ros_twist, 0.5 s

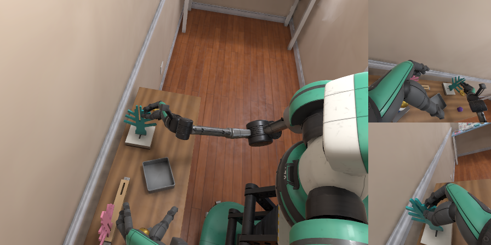R 608 -226 180, 84 6 -54, 7 -100 0, 1, tips 15 38 124, 24 53 126, 6 54 125, -10 40 59, -20 38 54. L 444 197 376, 10 -89 -45, -98 -17 13, 96, tips 15 12 123, 21 -106 124, 4 -106 125, -13 -107 122, -28 -104 102. Camera 367 396 1016, 8 -60 -80, -97 -24 9

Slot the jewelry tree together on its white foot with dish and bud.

right_twist: {linear: {x: 0.002, y: 0.002, z: -0.008}, angular: {x: -0.01, y: -0.02, z: -0.13}}
right_gripper: {position: 0.000}
right_thumb: {thumb_x: 0.000, thumb_y: 0.000, thumb_z: 0.000}
right_index: {index_x: 0.000, index_y: 0.000, index_z: 0.000}
right_middle: {middle_x: 0.000, middle_y: 0.000, middle_z: 0.000}
right_ring: {ring_x: 0.000, ring_y: 0.000, ring_z: 0.000}
right_little: {little_x: 0.000, little_y: 0.000, little_z: 0.000}
left_twist: {linear: {x: 0.000, y: 0.000, z: 0.000}, angular: {x: 0.00, y: 0.00, z: 0.00}}
left_gripper: {position: 0.096}
left_thumb: {thumb_x: 0.000, thumb_y: 0.000, thumb_z: 0.000}
left_index: {index_x: 0.000, index_y: 0.000, index_z: 0.000}
left_middle: {middle_x: 0.000, middle_y: 0.000, middle_z: 0.000}
left_ring: {ring_x: 0.000, ring_y: 0.000, ring_z: 0.000}
left_little: {little_x: 0.000, little_y: 0.000, little_z: 0.000}
